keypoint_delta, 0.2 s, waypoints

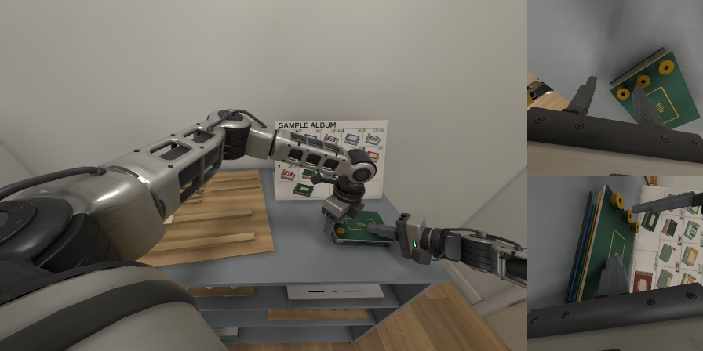R 327 447 327, -57 50 65, -32 -87 37, 0. L 208 428 324, 0 100 1, 79 -1 61, 54. Base. Camera 498, 0 60 80, 100 0 0

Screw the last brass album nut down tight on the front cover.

R506492494507521494489468514 L443496505495500506505500494
